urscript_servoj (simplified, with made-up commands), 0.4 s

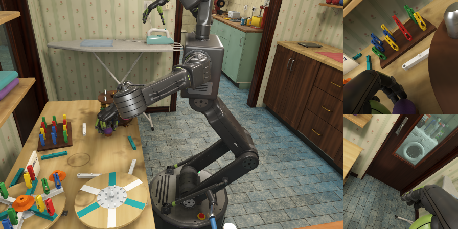R joints 46 110 3 115 113 -93 24, 287 -400 1208, 0 0 -100, 100 0 0, 96, tips 15 -12 123, 21 106 124, 4 106 125, -13 107 122, -28 104 102. L joints 79 48 -105 126 35 -90 113, 424 200 810, 0 0 -100, -89 -46 0, 39, tips 15 -19 124, 24 -73 125, 6 -73 125, -10 -40 67, -21 -39 60. Torso joints 373. Base. Camera 106 1141 1437, 2 -87 -49, -100 -6 5
right: servoj([0.8007, 1.9162, 0.0555, 2.0009, 1.9727, -1.6182, 0.4229])
right: rq_move(0)
right: set_thumb([0.015, -0.012, 0.123])
right: set_index([0.021, 0.106, 0.124])
right: set_middle([0.004, 0.106, 0.125])
right: set_ring([-0.013, 0.107, 0.122])
right: set_little([-0.028, 0.104, 0.102])
left: servoj([1.3749, 0.8407, -1.8263, 2.1943, 0.6125, -1.5623, 1.9704])
left: rq_move(151)
left: set_thumb([0.015, -0.019, 0.124])
left: set_index([0.024, -0.073, 0.125])
left: set_middle([0.006, -0.073, 0.125])
left: set_ring([-0.010, -0.040, 0.067])
left: set_little([-0.021, -0.039, 0.060])
set_torso([0.373])
set_base([0.000, 0.000, 0.0000])

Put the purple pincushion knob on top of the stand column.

right: servoj([0.7976, 1.9181, 0.0588, 1.9988, 1.9744, -1.6182, 0.4219])
left: servoj([1.4276, 0.8492, -1.8184, 2.2198, 0.6659, -1.5809, 1.9604])
left: rq_move(196)
left: set_thumb([0.016, -0.033, 0.121])
left: set_index([0.023, -0.068, 0.124])
left: set_middle([0.006, -0.068, 0.123])
left: set_ring([-0.010, -0.040, 0.063])
left: set_little([-0.020, -0.039, 0.057])
set_base([0.000, 0.000, 0.0002])
